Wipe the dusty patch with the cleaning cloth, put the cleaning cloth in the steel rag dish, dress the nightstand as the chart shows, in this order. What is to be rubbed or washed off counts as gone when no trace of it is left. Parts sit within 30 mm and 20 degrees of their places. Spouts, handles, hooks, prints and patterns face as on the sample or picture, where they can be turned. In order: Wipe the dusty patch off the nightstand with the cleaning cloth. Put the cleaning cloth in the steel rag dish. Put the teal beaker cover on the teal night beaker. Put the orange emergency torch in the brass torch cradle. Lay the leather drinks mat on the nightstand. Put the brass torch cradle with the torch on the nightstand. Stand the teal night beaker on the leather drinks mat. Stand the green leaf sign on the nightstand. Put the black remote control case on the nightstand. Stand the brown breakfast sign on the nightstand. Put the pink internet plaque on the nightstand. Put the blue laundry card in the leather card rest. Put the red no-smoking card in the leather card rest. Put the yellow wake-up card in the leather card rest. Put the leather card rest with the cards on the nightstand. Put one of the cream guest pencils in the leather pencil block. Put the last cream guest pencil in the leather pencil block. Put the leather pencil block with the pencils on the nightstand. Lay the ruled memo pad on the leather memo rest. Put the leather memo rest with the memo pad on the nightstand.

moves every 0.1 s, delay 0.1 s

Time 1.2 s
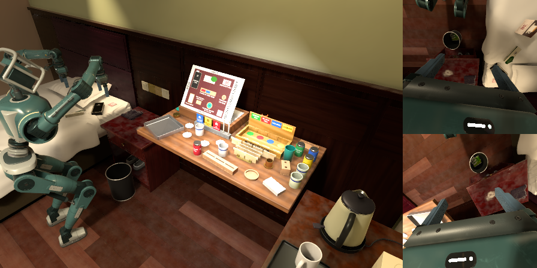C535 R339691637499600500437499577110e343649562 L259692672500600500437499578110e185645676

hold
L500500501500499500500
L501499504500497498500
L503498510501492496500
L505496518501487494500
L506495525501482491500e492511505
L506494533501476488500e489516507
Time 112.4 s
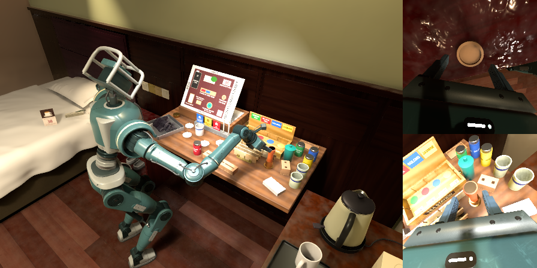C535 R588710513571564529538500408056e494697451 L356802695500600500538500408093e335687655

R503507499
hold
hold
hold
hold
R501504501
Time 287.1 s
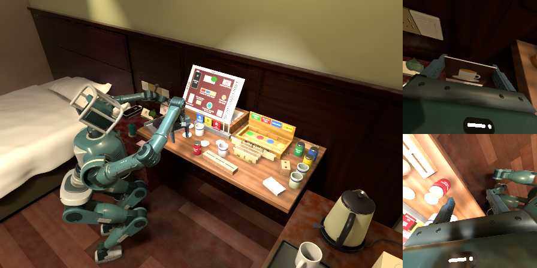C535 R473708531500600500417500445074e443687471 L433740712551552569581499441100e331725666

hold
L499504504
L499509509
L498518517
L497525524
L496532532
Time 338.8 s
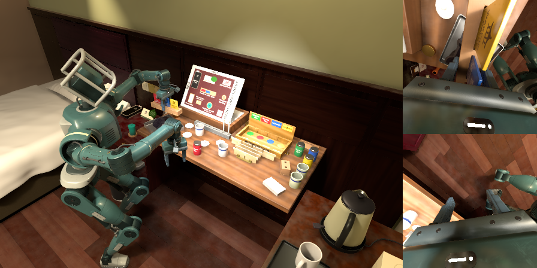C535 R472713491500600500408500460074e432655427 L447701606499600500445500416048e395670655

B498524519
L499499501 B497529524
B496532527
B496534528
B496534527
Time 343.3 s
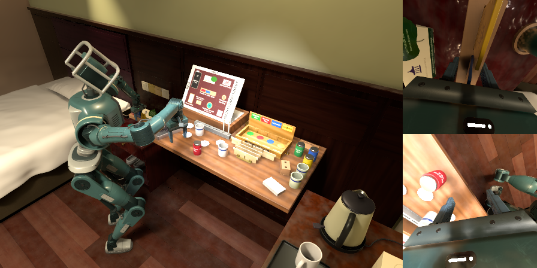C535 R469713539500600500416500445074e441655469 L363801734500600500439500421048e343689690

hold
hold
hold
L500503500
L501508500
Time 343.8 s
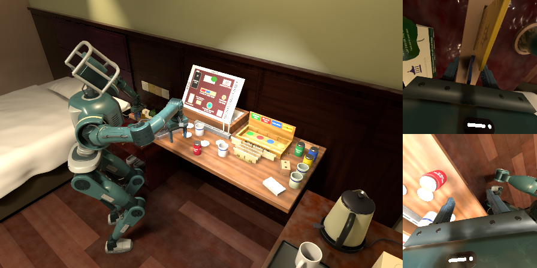C535 R469713538500600500416500445074e441655469 L363801734500600500439500421048e343689690

L501516501499500501500
L501520501
L500521500
L500518500
L500513500
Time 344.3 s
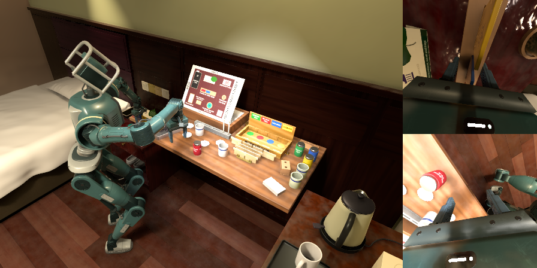C535 R469713539500600500416500445074e441655469 L364811735500600499439499421048e350699688

L500508500
L500503501
L500501500
hold
hold
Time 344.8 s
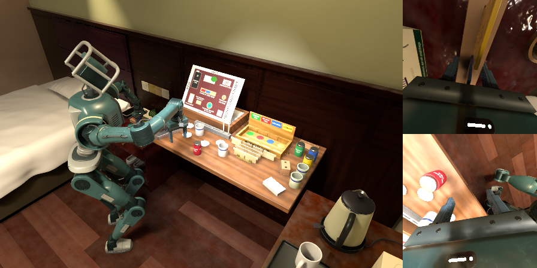C535 R469713538500600500416500445074e441655469 L364813735500600500439500421048e351702687

L500501500500500500518
hold
hold
hold
hold
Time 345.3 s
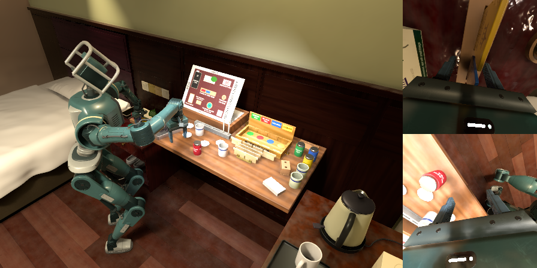C535 R469713538500600500416500445074e441655469 L364814735500600500439500421066e351702687

hold
L500497500
L500490500
L500479501
L501468501
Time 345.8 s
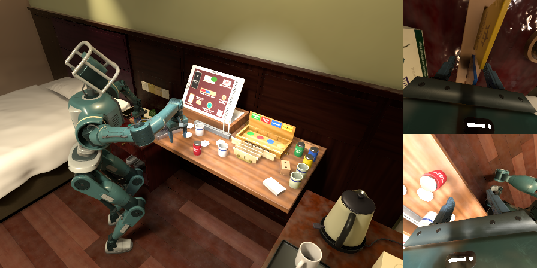C535 R469713538500600500416500445074e441655469 L364809735500600500439500421066e349697688

L500461500
L499458500
L501459498
L505461493
L512465485499500499500
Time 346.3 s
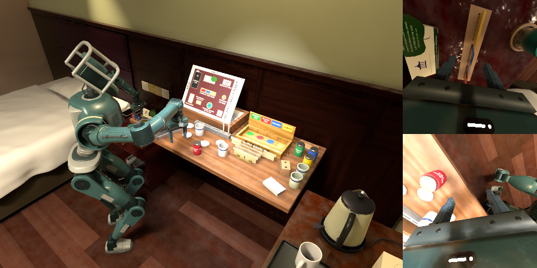C535 R469713538500600500416500445074e441655469 L364790734500600500439500420066e333682689

L519468475
L525471466499500499460
L528471462498500498500
L529471460498500498500e483495494
L529471460498500498500
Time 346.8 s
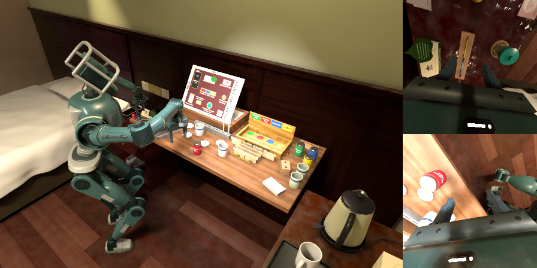C535 R469713538500600500416500445074e441655469 L377772716503600498439500421045e322676685

L530471460498500498500
L529471459498500498500
L529470459498500498500
L530470460498500498500
L531470460498501498500
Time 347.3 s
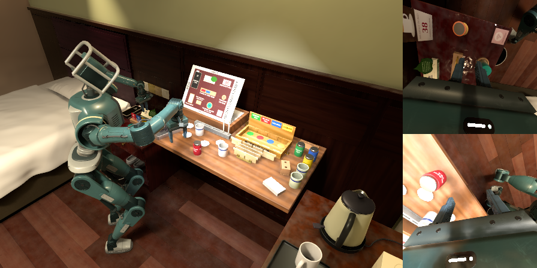C535 R469713538500600500416500445074e441655469 L393756695506600495439500421026e320675685

L530471460498501498500
L529471459498500498500
L529470459498500498500
L530470460498500498500
L530471460498500499500
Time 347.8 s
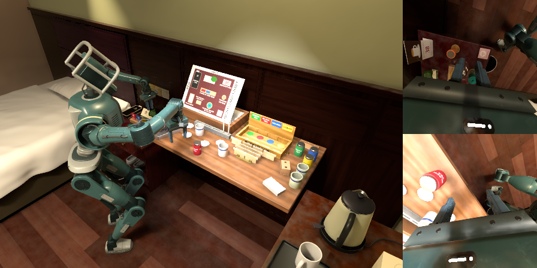C535 R469713538500600500416500445074e441655469 L408740674510599493439500421026e329677688

L530471460498500499500
L530470459498500498500
L528471461498500498500
L526473463498500498500e540500503
L522478470e535497501
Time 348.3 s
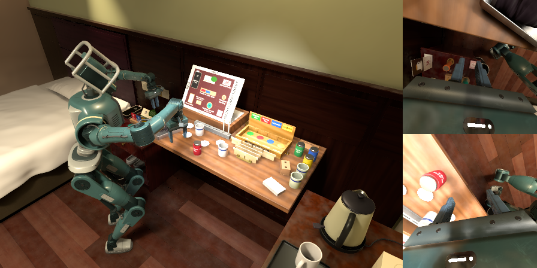C535 R469713538500600500416500445074e441655469 L422726655512599490439500421026e349680691

L515485480
L508493490
L503497496
hold
hold
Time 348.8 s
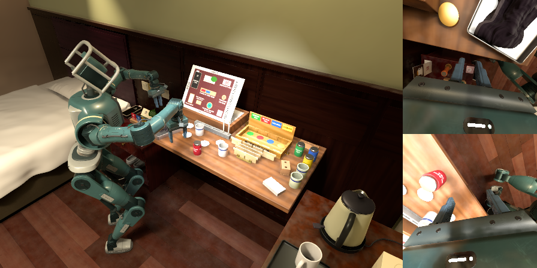C535 R469713538500600500416500445074e441655469 L427720647513599489439500421026e357679690

hold
R500498500 L500498500500500499500
R500492500e500493500 L500493500e498491500
R500484500e500485500 L500484500e499483500
R500477500e500478500 L500477500e500477500
R500473500e499475500 L500473500e501476500
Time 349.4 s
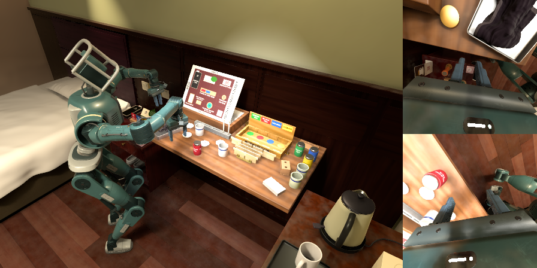C535 R469708538500600500416500445074e441650469 L427716647514598489439500421026e356673690

R500473500e499476500 L500473500e501477500
R500478500e500479500 L500477500e500479500
R500480500e500479500 L500480500e500479500
R500480500e500479500 L500480500e500479500
R500481500e500480500 L500481500e500480500
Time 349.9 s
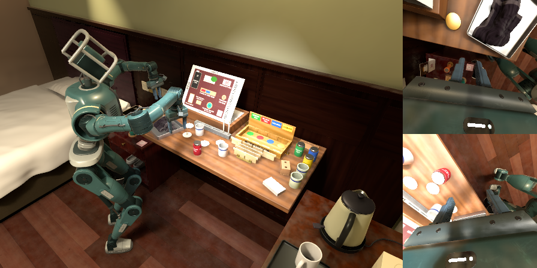C535 R470695538500600500416500445074e440638469 L427703647514598489439500421026e356662690

R500487500e501483500 L500487500e499482500
R500495500
hold
hold
hold
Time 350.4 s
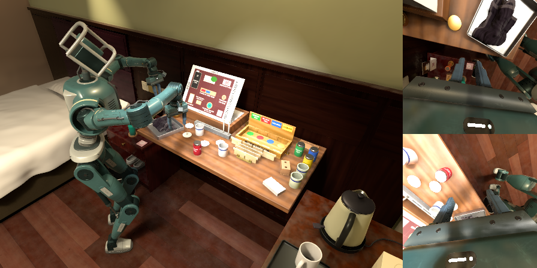C535 R469691538500600500416500445074e441633469 L427699647514598489439500421026e356657690

hold
hold
B500497500
B501494500
B502490500
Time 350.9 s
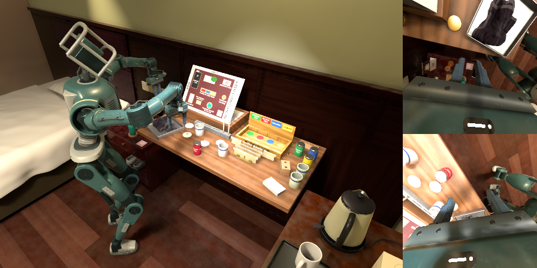C535 R470691538500600500416500445074e441633468 L428698646514598489439500421026e356657689

B503486500
R500500500 B503482500
L500500500 B504479500
B504476499
B505472499
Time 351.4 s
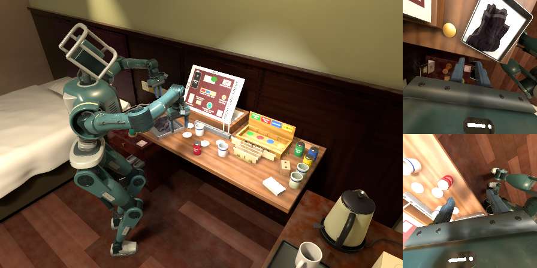C535 R474691528500600500416500446074e445633458 L432698637514598489439500421026e360657680

B505470500
B506468500
B506465500
B507463500
B507462500
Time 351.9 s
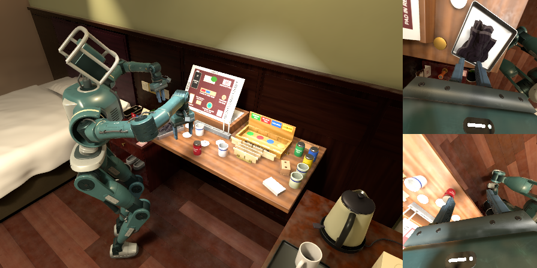C535 R481691510500600500416500446074e452633442 L439698619514598489439500421026e367657664

B507462499
B507461499
B507460500
B507460500
B507461500
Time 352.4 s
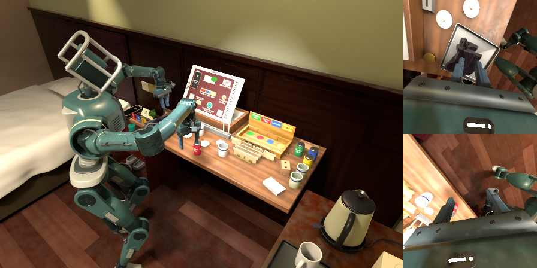C535 R489691492500600500416500446074e460633422 L447698601514598489439500421026e376657644

B507462500
B507463500
B507465500
B506466499
B505469499
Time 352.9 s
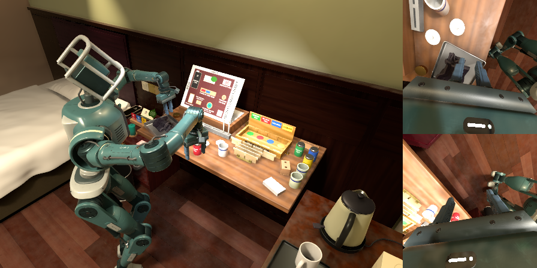C535 R497691472500600500416500446074e467633404 L455698581514598489438500421026e383657626

B505471500
B505475500
B504478500
B504481500
B503484500
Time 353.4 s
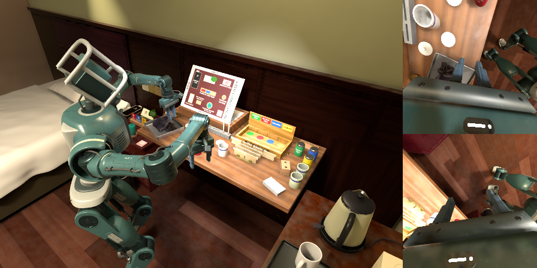C535 R501691461500600500416500446074e472633392 L460698570514598489438500421026e388657614

B502488500
B501492500
hold
B503498500
B510497500
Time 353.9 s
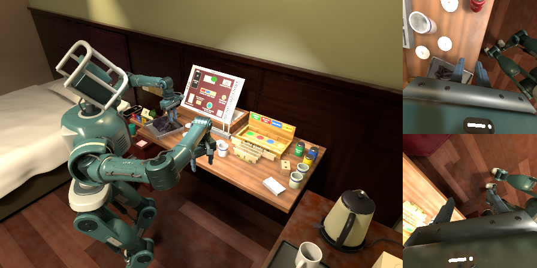C535 R503691458500600500416500446074e474633388 L461698567514598489438500421026e390657610

B520493500
B531489500
B541486501
B548484501
B554481501
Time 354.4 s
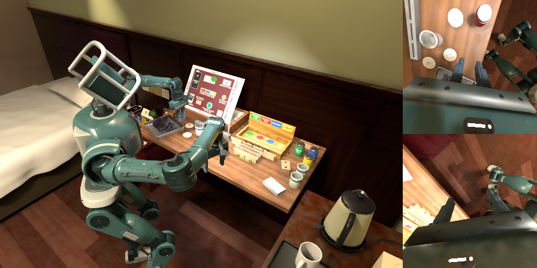C535 R524691456500600500416500446074e492633386 L482698565514598489439500421026e408657608

B560479500
B563478500
B565478501
B565479501
B564479501
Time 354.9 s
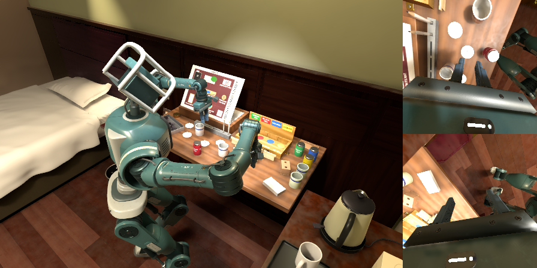C535 R560691452500600500416500445074e527633383 L517698561514598489439500421026e443657604

B560480501
B555481501
B549483500
B540486500
B531489501
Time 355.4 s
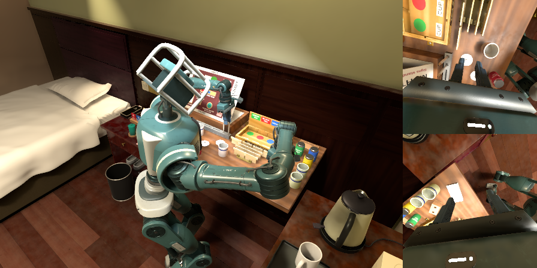C535 R588691449499600500416500445074e557633379 L545699558514599489439500421026e472657601

B522493501
B512496500
hold
hold
hold
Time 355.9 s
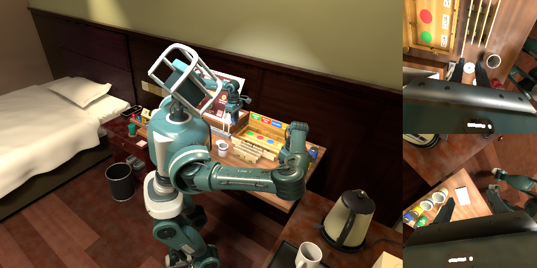C535 R592691449500600500416500445074e563633379 L549698557514598489439500421026e478657600

hold
hold
L498501505
L496502513
L492503525
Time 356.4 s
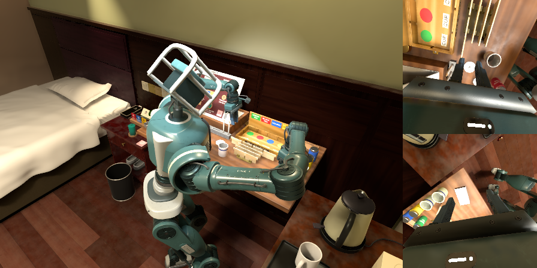C535 R592691449500600500416500445074e563633379 L548699561514598489439500421026e476657600

L489505535
L487506540
L488506539
L491504529
L494502518
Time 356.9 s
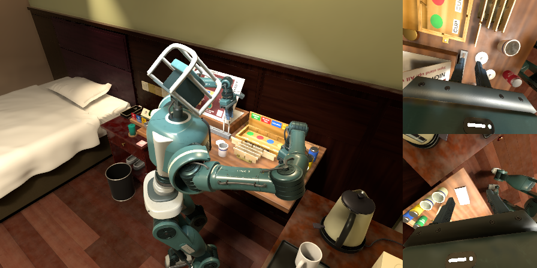C535 R592691449500600500416500445074e563633379 L543701578514598489439500421026e463657600

L497501509
hold
hold
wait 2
L503505500501500501500
L505512499501501502500
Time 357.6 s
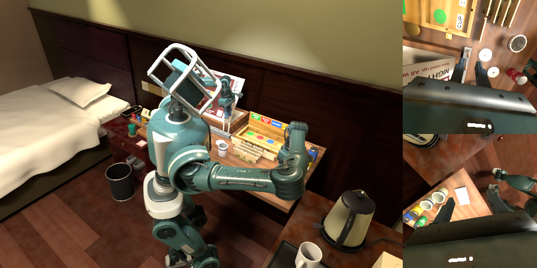C535 R592691449500600500416500445074e563633379 L542702580513599490439500421026e462657600

L506521499501501503500
L506527499
L504530499
L502528499
L501522499
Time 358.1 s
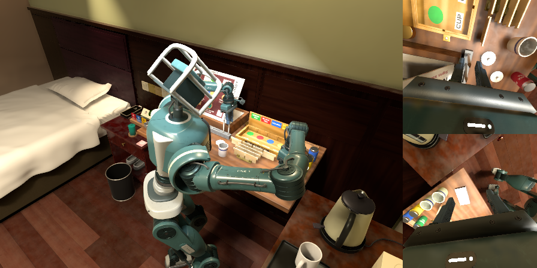C535 R592691449500600500416500445074e563633379 L545716580511599491438499421026e466659600

L501515499
L500508500
hold
hold
L500500500500500500474
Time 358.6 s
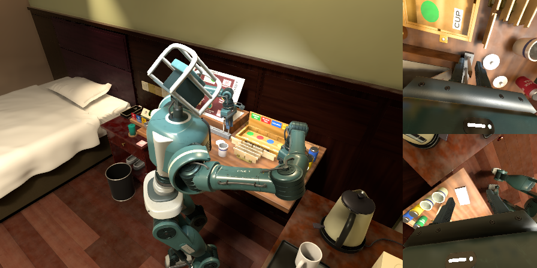C535 R592691449500600500416500445074e563633379 L545720580511599491438499421026e466659600

hold
hold
hold
hold
hold
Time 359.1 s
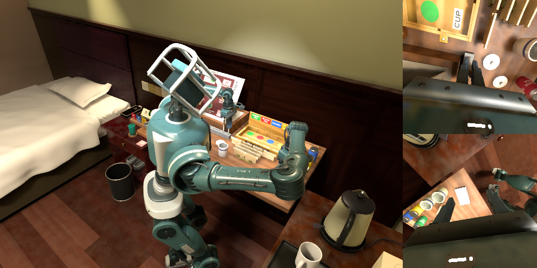C535 R592691449500600500416500445074e563633379 L545720580511599491438499421007e466659600

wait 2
L501493500
L501485500
L500474500
L500467499
L503468496
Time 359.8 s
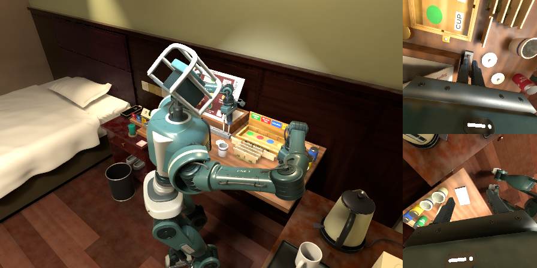C535 R592691449500600500416500445074e563633379 L545710579511599491438499421007e466658600

L508474491
L517484481
L525492472500501500500e535499500
L532498463e543499498
L536500458500501499500
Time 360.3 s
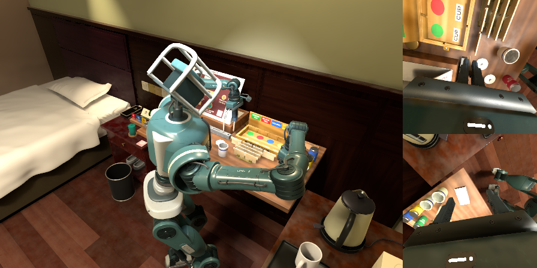C535 R592691449500600500416500445074e563633379 L557702566511599491438499422007e480658600

L538501456
L538500456499501499500
L538500456
L537500456500501499500
L537500456500501499500
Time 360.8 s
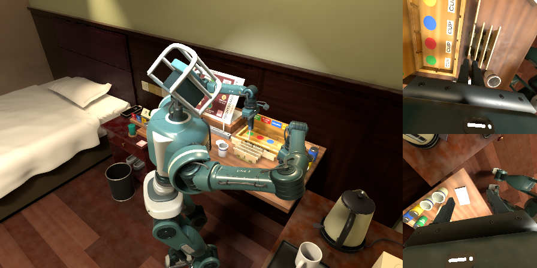C535 R592691449500600500416500445074e563633379 L577702542511599490436499423007e508660592

L538501456500501499500e544497472
L538501456499501499500
L538500457500502499500
L537501457
L537500456500501499500
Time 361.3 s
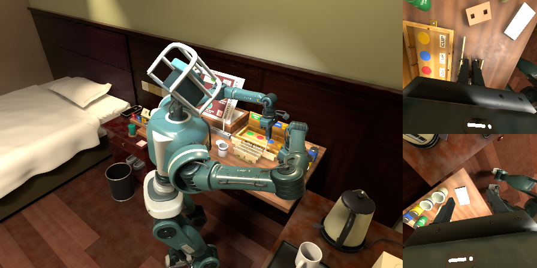C535 R592691449500600500416500445074e563633379 L597703519511599489434499425007e531658573

L537500457499501498500
L536500459
L530503466500501499500
L522506474
L513510486
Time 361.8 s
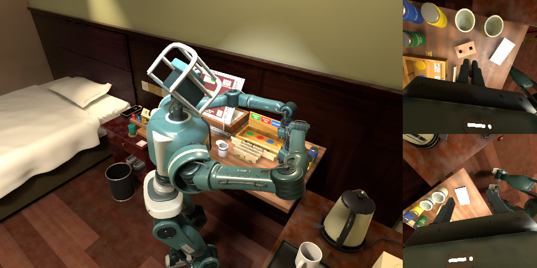C535 R592691449500600500416500445074e563633379 L612704502512599489433500425007e544658551

L506512494
L502509499
hold
hold
hold
hold
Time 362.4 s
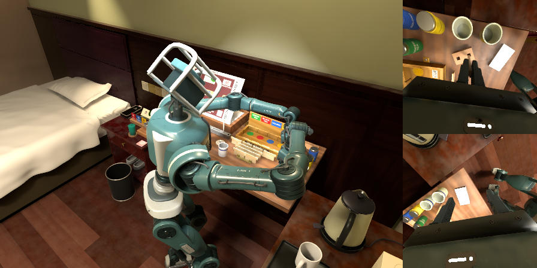C535 R592691449500600500416500445074e563633379 L613707501512599489433500425007e545659549

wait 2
L500500499
L500501499499501499500
L500505499
L499508500500500500500
L499509500
L500509500
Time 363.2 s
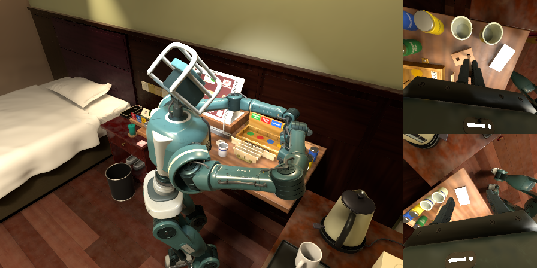C535 R592691449500600500416500445074e563633379 L613710500513598488433500426007e544661549

L500509500
L500509500
hold
L500502500
hold
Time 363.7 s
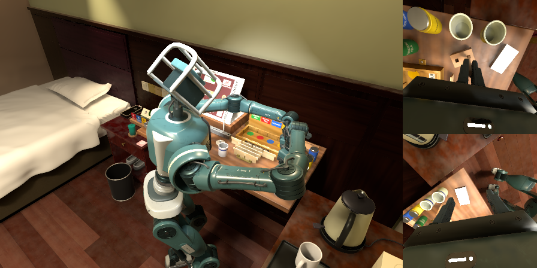C535 R592691449500600500416500445074e563633379 L613713500513598488433500426007e544662549

hold
L500504500
L500508500
L500512500
L500514500
L500513500
L500510500500500500518
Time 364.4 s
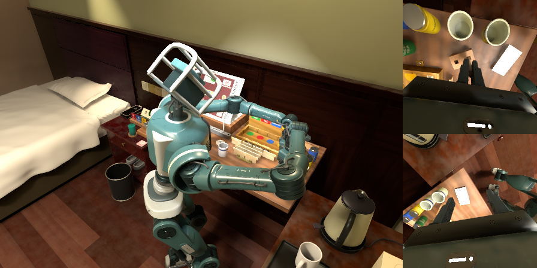C535 R592691449500600500416500445074e563633379 L613719500513598488433500426007e544665549

L500506500
hold
hold
L500498500
L500493500
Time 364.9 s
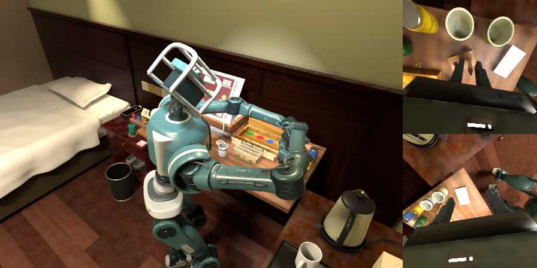C535 R592691449500600500416500445074e563633379 L613721500513598488433500426025e544666549

L499486501
L498475502
L498467502
L497463503
L494467506500499500500
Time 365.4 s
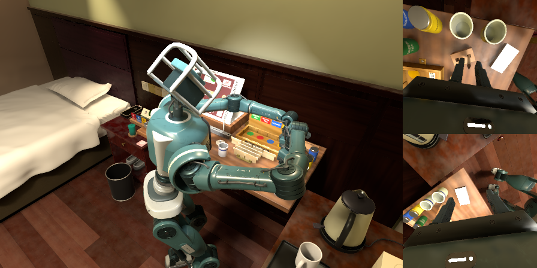C535 R592691449500600500416500445074e563633379 L612707501513598488433500426025e544659551

L489477512500498500500
L483486519500496500500
L475494529500494501500
L468498536500493501500
L464501540500492501500
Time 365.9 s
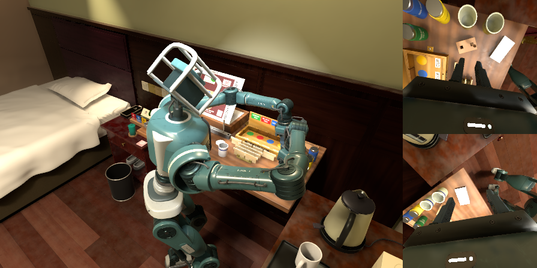C535 R592691449500600500416500445074e563633379 L601700513514598489439500421025e536657566

L463502541500492500500
L463502542500492500500
L463501542500492501500
L463501541499492501500
L463501541500491501500
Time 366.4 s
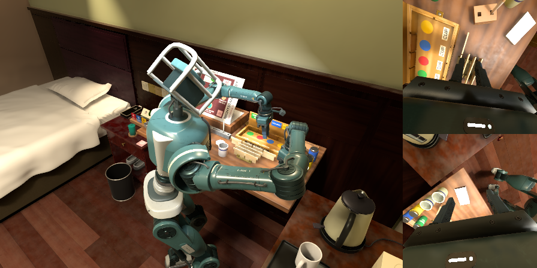C535 R592691449500600500416500445074e563633379 L582700535516598491452500412025e516658586

L463502542500491501500
L463501542500492500500
L463501542500492500500
L463501541500492501500
L463501541500492501500
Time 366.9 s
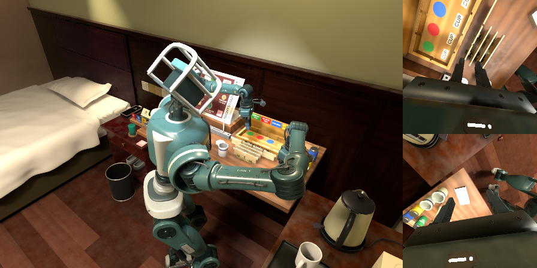C535 R592691449500600500416500445074e563633379 L564701555517598494465500406025e489659598

L463501541500492501500
L463501541500491501500
L463501541500492500500
L466501539500492500500
L469501534500493500500
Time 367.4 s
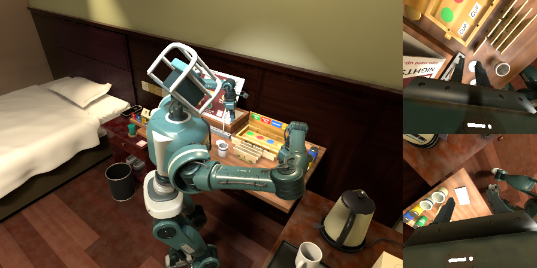C535 R592691449500600500416500445074e563633379 L543702578518598496481499402025e461656600

L478501524501495501500e473499496
L487500515501497501500e485501498
L494500507e494502499
L498500503
L500500500500500500500
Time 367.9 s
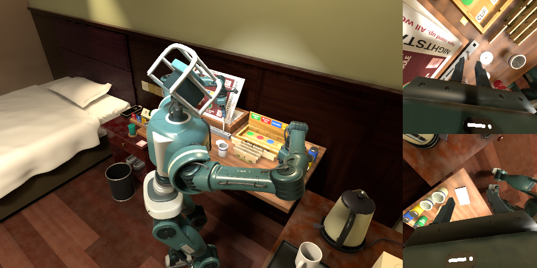C535 R592691449500600500416500445074e563633379 L536702586517598497486500401025e453656598

hold
hold
hold
hold
L500506500
